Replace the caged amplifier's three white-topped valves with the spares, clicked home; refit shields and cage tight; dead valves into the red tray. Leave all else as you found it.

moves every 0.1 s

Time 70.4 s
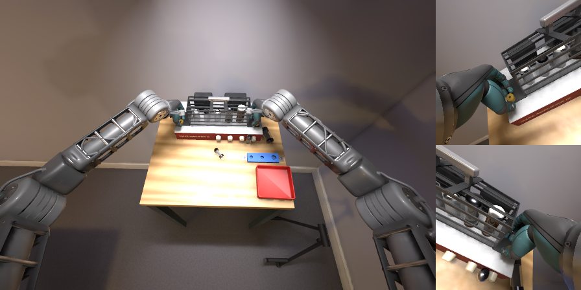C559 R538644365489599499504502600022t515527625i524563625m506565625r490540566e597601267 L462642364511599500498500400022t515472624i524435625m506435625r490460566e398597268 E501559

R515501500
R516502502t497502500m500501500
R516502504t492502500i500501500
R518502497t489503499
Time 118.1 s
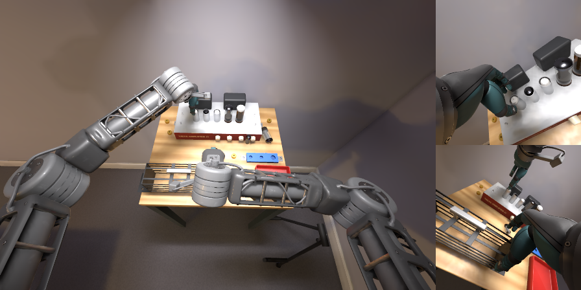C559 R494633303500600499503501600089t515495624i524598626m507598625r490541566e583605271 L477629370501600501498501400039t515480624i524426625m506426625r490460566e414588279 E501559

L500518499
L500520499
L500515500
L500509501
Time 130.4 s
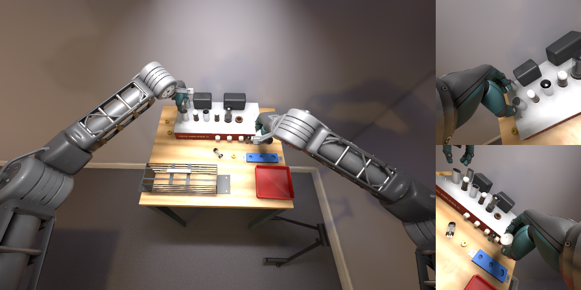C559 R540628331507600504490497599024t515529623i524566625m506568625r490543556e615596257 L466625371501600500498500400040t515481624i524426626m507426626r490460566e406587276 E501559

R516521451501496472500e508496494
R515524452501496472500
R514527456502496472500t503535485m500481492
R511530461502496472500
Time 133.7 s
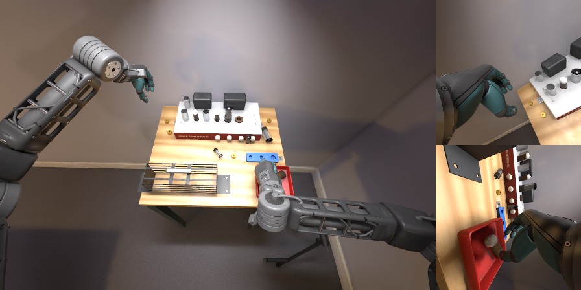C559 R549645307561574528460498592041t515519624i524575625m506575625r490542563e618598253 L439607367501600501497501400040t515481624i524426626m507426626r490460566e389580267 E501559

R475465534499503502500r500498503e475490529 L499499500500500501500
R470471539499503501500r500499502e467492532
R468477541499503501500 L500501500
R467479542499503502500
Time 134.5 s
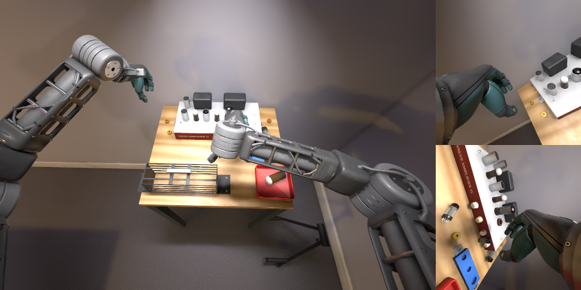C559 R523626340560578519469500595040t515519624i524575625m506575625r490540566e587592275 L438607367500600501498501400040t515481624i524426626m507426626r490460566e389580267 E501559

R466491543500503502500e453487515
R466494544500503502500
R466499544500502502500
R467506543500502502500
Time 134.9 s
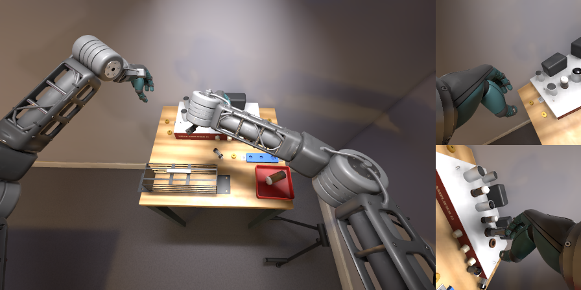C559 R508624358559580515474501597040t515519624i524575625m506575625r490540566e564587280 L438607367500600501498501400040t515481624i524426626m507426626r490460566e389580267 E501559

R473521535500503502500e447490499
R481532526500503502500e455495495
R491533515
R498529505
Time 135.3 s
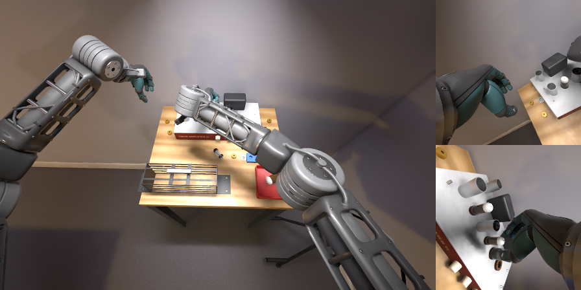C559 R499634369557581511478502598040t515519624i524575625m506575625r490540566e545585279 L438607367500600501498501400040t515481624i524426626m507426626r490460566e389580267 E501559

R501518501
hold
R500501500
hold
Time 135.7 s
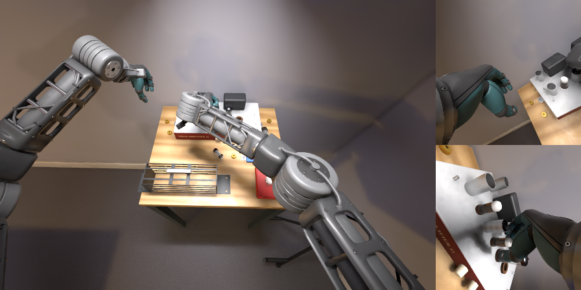C559 R499639369557581512478501597040t515519624i524575625m506575625r490540566e544587278 L438607367500600501497501400040t515481624i524426626m507426626r490460566e389580267 E501559

R501501500
hold
Rt500505500i500494500m500494500
Rt500511500i500488500m500488500
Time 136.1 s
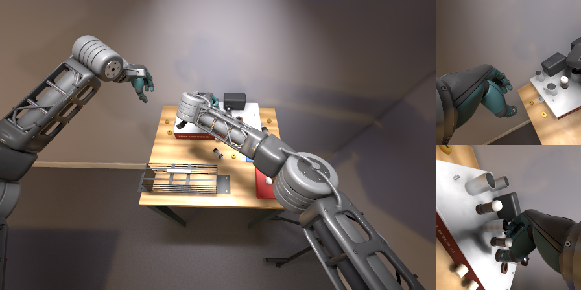C559 R499639369557581512478501597038t515520624i524573625m506573625r490540566e544587278 L438607367500600501497501400040t515481624i524426626m507426626r490460566e389580267 E501559

R500500499500500501500t500511500i500488500m500488500
Rt500510500i500490500
Rt500503500i500497500m500495500
Rt500502500i499500499m500497500
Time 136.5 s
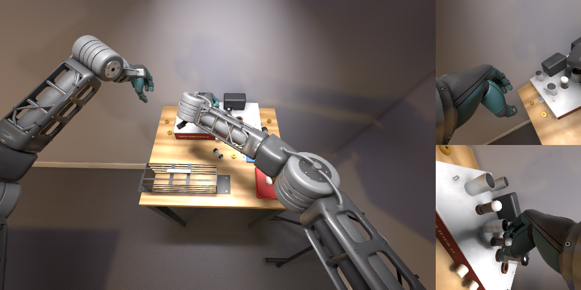C559 R499639369557581513478501597017t515531624i524563626m507561626r490540566e545588278 L438607367500600501498501400040t515481624i524426626m507426626r490460566e389580267 E501559

Rt501513496i498491497m499493497r500500499
Rt503527488i497483494m499487493r500500497
R500499500t503526489
R500492500i497482494m500488494r500500497
R500482500501501500500r500500497
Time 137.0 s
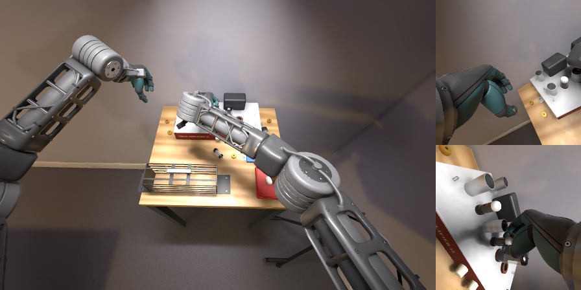C559 R499638369557582513477501597012t515534623i524563626m506559624r490540563e545587279 L438607367500600501498501400040t515481624i524426626m507426626r490460566e389580267 E501559

R502470500502506504500e506480505
R504461499503511509500t503523491i498483494m499489495r500500497e511475506
R509462498504516514500r500501497e515477507
R513471496504520517500t502520493i498485495m499491496e518483505
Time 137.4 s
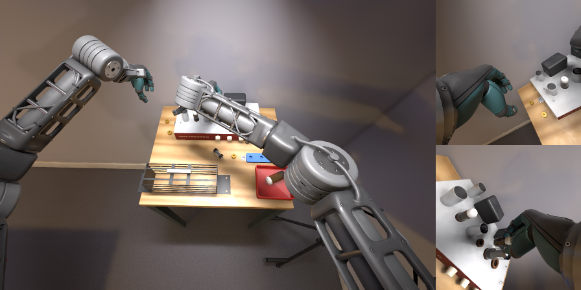C559 R500626369551586510488496599012t515534623i524562626m507559624r490540560e550579281 L438607367500600501497501400040t515481624i524426626m507426626r490460566e389580267 E501559

R515480493504521518500t502518493i497486495r500501497
R516486491505521518500t502517494i497487496m499492497
R518492488505522518500t503516494i497488496m499493497r500501498
R519496486505522518500
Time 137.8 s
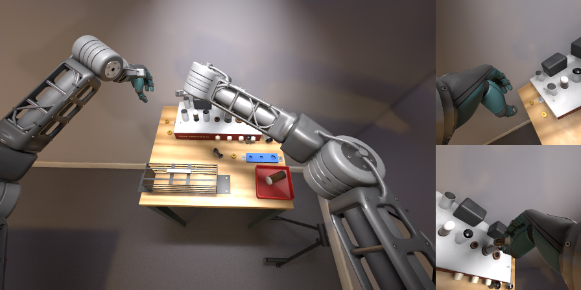C559 R507618365525597504526490596013t515533623i525562626m506559625r490542557e560578282 L438607367500600501497501400040t515481624i524426626m507426626r490460566e389580267 E501559

R520500484505522518500t503517494i497487496r500502499
R521502481505522518500t503521493i497485495m499491496
R522505478504522518500t503519493i498486495m499492496e535515493
R523508475504521518500t503522492i498485494m500491496
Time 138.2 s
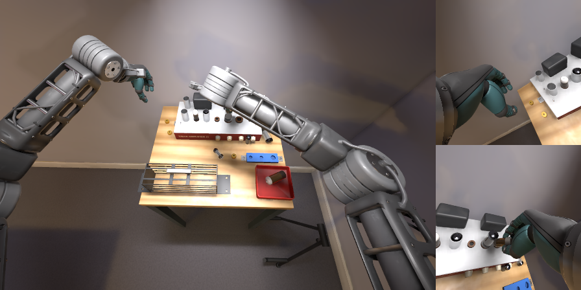C559 R515618357501600507557494582012t515533623i524562626m506558624r490544555e574584280 L438607367500600501497501400040t515481624i524426626m507426626r490460566e389580267 E501559

R523510472505522518500t504524491i497484494m500491496
R524512468505522518500t504525490m500490496
R524514464505522518500
R526516461505521518500t504524491m499491496
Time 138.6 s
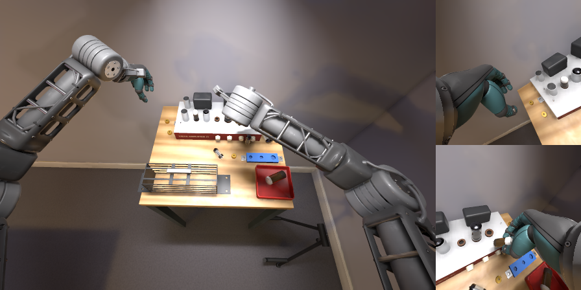C559 R524623344478596518580507560012t515533623i524562626m506558625r490544555e590595273 L438607367500600501497501400040t515481624i524426626m507426626r490460566e389580267 E501559

R526519457504521518500t504523491
R526521454504520517500e537526466
R524521452503517514500t503521492m500493496
R523521451503513511500i498485494
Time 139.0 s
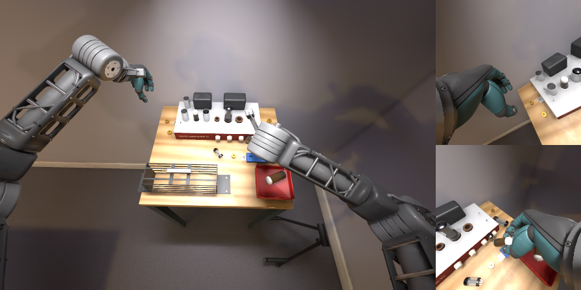C559 R534630326463587533590524536012t515533623i524562626m505558625r490544555e605607259 L438607367500600501497501400040t515481624i524426626m507426626r490460566e389580267 E501559

R522521452501508507500t503520493i498485495
R521521452500503503500e531504464
R519521452e530498465
R517521454e526500464
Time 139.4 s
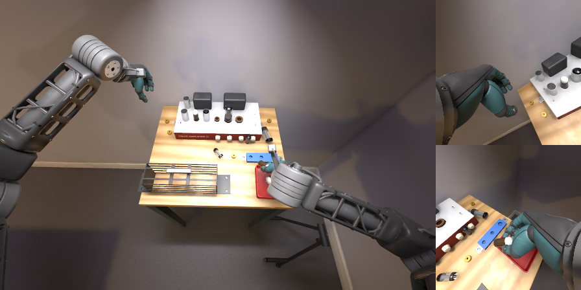C559 R542637308461584538591529530012t515533623i525562626m505558624r490544555e619610243 L438607367500600501497501400040t515481624i524426626m507426626r490460566e389580267 E501559

R513520463e518502469
R509517475t503517494i497487495m500495498
R504510488t503514496i497488496m501496499
Rt503513496i498489496m501497499
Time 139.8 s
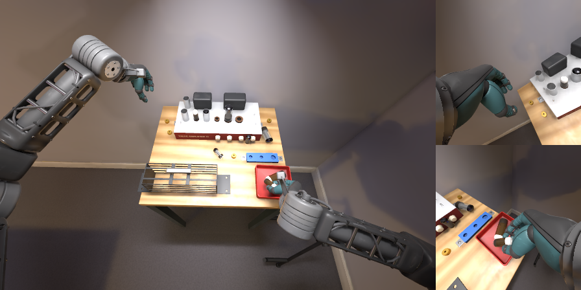C559 R547645294461584537591529530012t515533624i524562626m506558625r490544555e625610233 L438607367500600500497500400040t515481624i524426626m507426626r490460566e389580267 E501559

Rt503514496i498488496m500496498
Ri498489496
hold
R501500500
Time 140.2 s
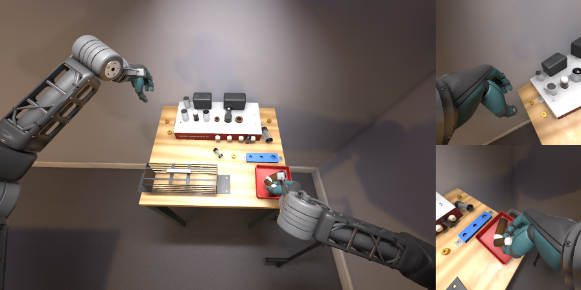C559 R547645294461584537591529530013t515532624i524562626m506558625r490544555e625610233 L438607367500600501497501400040t515481624i524426626m507426626r490460566e389580267 E501559

hold
R500502501500501500500t503516495i498488496
R500511504500505503500
R500521507499509505500
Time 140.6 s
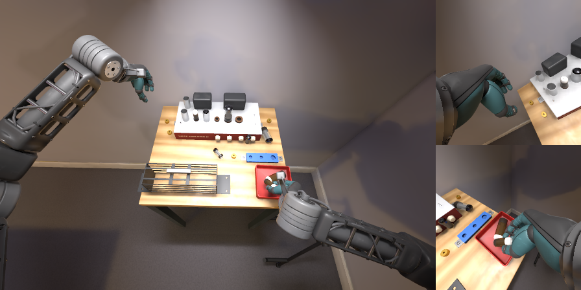C559 R547647294461584538591530528013t515533624i524562626m506558625r490544555e624611232 L438607367500600501497501400040t515481624i524426626m507426626r490460566e389580267 E501559

R500524505499507504500
R500520502
R500512500
hold
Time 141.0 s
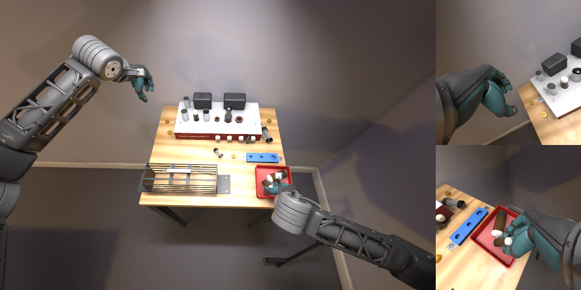C559 R547655296460583540592534521013t515533624i524562626m506558625r490544555e623614231 L438607367500600501497501400040t515481624i524426626m507426626r490460566e389580267 E501559

hold
hold
Rt501508498i499494498m500498499 L513506501500500504500t500498500i500503500m500502500
Rt500501500i500499500m500499500 L528511502500500510500t500495499i499505499m500503499r500500498
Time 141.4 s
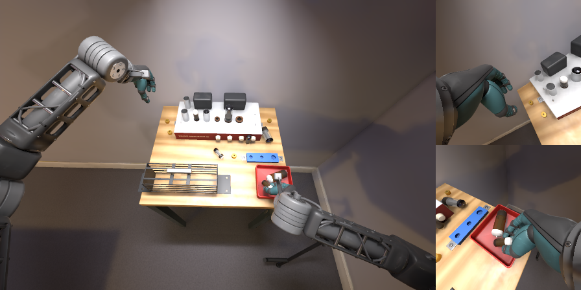C559 R547656296460583540592534522013t515532624i524562626m506558625r490544555e623614231 L442609367496600500498500400038t515480624i524427626m507427626r490460566e390580268 E501559

Rt500498500i500502500m500502500 L544515503500500516500t500498500i500503500m500501500r499500500
Rt500496500i500504500m500504500 L550516505501500521500t500496499i500503499m500502499r500500499e545493526
Rt500493500i499507500m500510500r500499502 L553518505501500525500t500500501i500501500m500501500r500500501
R500498500t500493500i499506499r500497506 L552519505501500527500t500497500i500502500m500502500r500500499
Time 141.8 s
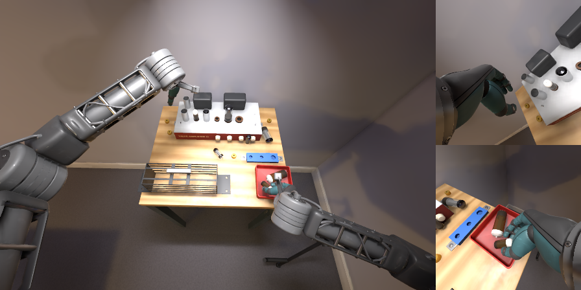C559 R547655296460583540592534522025t515527624i524568626m506565625r490543557e623614231 L461616369465594501498500400032t515477624i524431625m506429625r490460565e409578278 E501559

R500486500t500497500i499503499r500497506 L550522504501500527500t500502500i500499500m500499500r500500501
R501473500500499499500r500498507e502491508 L545525504501500526500t500499500m500501500
R503467503500491496500i500499500r500499505 L534533503501500523500t500501500
R506467506499483492500 L522539502501501519500
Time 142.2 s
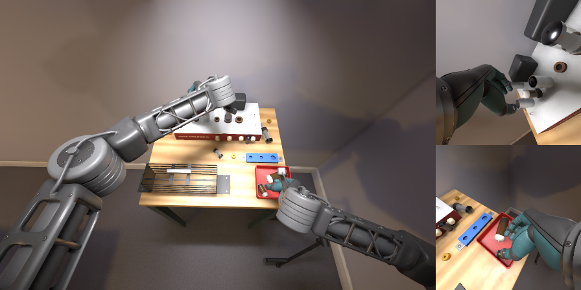C559 R548645296460584537591530529029t515525624i523569625m506569625r490540565e624611233 L476628370434575502498500400032t515477624i524430625m506429625r490460566e438580284 E501559

R509473508498478489500r500500502 L510536500500501511500
R510480510499476488500 L503527499500500504500
R512485513499475489500 L499514501
R514487514498475489500 L500506500
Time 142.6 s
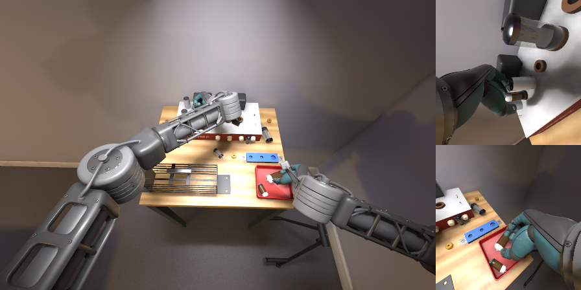C559 R553637300465591521579517559029t515525624i524569625m506569625r490540566e629601233 L478637370429571502498500400032t515477624i524430625m506430625r490460566e447585282 E501559

R516488515499475488500
R516489515499475488500
R516489515499475488500
R517489516499475488500
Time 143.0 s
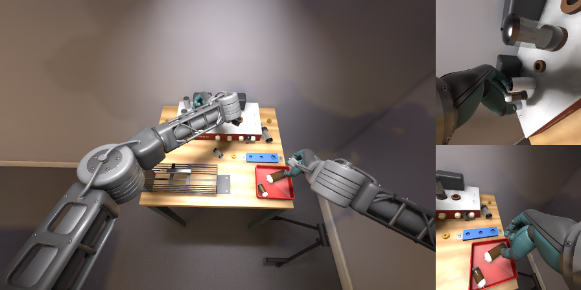C559 R560632306476597508554507584029t515525624i524569625m506569625r490540566e634593231 L478637370430571502498500400032t515477624i524430625m506430625r490460566e447585282 E501559

R518490517499476488500
R519490517499476488500
R520488517499475488500
R520487518499476489500
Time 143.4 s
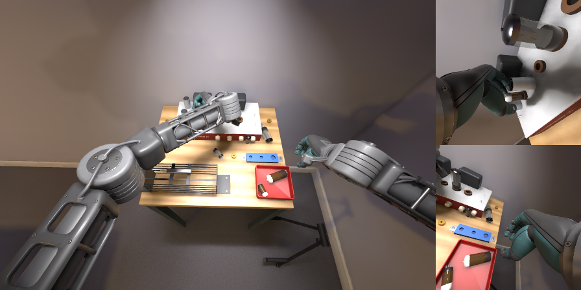C559 R569628313491600500522502598029t515525624i524569625m506569625r490540566e637587229 L478637370430571502498500400032t515477624i524430625m506430625r490460566e447585282 E501559

R519488516499480491500
R515489513499485493500e503490499
R509493507500492496500
hold
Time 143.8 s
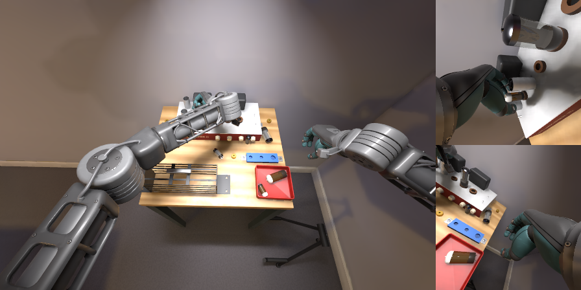C559 R575624318499600499504501600029t515525624i524569625m506569625r490540566e637584228 L478637370430571502498500400032t515477624i524430625m506430625r490460566e447585282 E501559

hold
hold
hold
Lt500495500i500505500m500505500
L500501500500501500500t500489500i500511500m500511500
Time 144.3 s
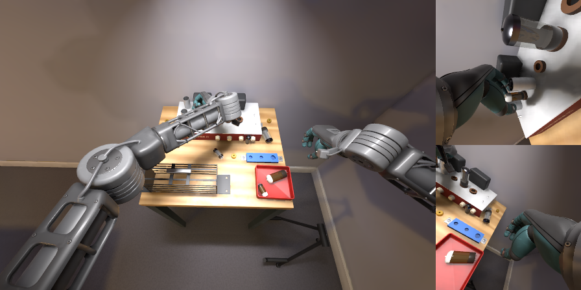C559 R575624318499600499504501600029t515525624i524569625m506569625r490540566e638584228 L478637370430571502497500400028t515475624i524432625m506432625r490460566e447585282 E501559

Lt500489500
Lt501490498i499504499m500504499r500500499
Lt503478491i498510495m499508495r500500497
Lt505464482i497518492m499515491
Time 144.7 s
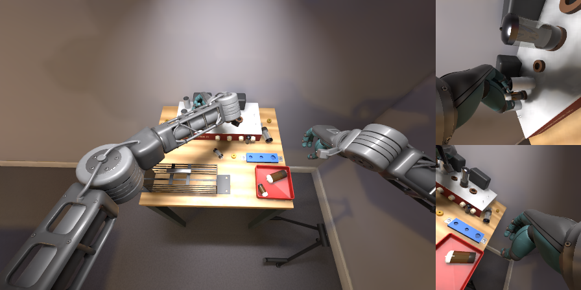C559 R575624318499600499504501600029t515525624i524569625m506569625r490540566e638584228 L478637370430571502497500400013t515467623i524437625m506439624r490460564e446585282 E501559

Lt505463481i497520492m499516491r500500497
L501498500t505464481i497522492m499517492r500500497
L501493500t505468484i497520493m499516493
L501484499t504474489i497517494m499513495r500500497
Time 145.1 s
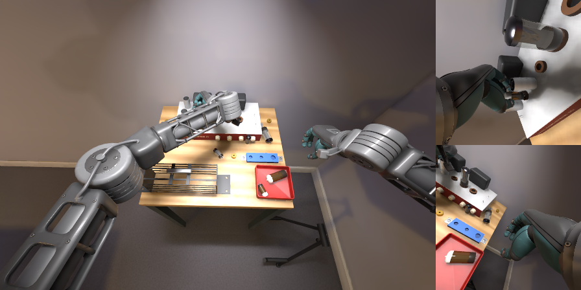C559 R575624318499600499504501600029t515525624i524569625m506569625r490540566e638584228 L478636370430571503497500400011t515465623i526437625m506440624r490460561e446585282 E501559

L506472495t503475489r500499497e496484503
L512466488t503479491i496515494m499510495
L524472478t503480493i496515495m500509496r500499497
L534483469499500499500t504480492r500499498
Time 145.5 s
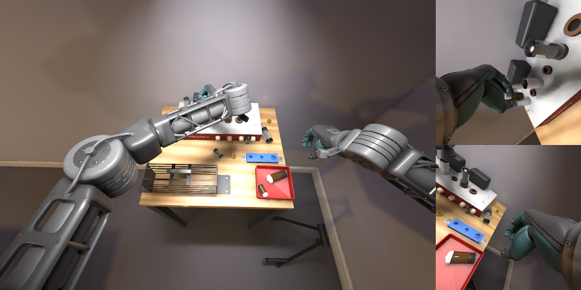C559 R575624318499600499504501600029t515525624i524569625m506569625r490540566e638584228 L486623364430571503496500400012t514466623i524437625m506440624r490458557e445579283 E501559

L540491464496505494500
L539495464492511488500t504481493i498513496m499508497r500499499
L534499466489515484500t503479492i498515495m499509496r500499499e480501501
L532501468488516482500t504474489i497518493m499511494e479505500
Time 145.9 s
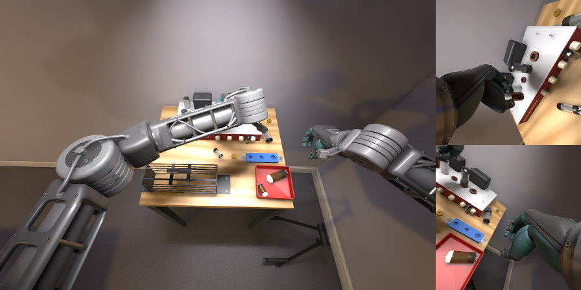C559 R575624318499600499504501600029t515525624i524569625m506569625r490540566e638584228 L502622349444583505479491403012t515466623i524437625m506440624r490457556e442579284 E501559

L531502470488517481500t504471487i497519492m500513493
L531503471488518481500t505470486i497520492
L529504472487518481500t505469485
L528506473487518481500
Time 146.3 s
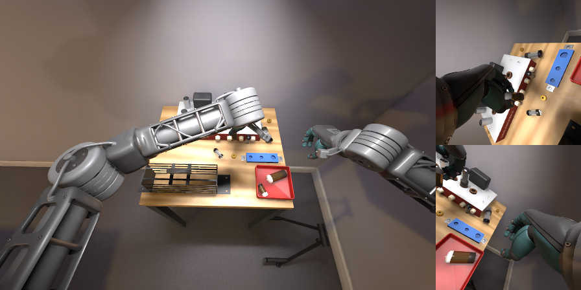C559 R575624318499600499504501600029t515525624i524569625m506569625r490540566e638584228 L516624336469595500451484414011t514465623i526438625m507441624r490457556e435585283 E501559

L528507474488517481500
L528507474488517481500t505471487i495518493
L528508474487518481500
L529509473488518481500t505473488m499511495
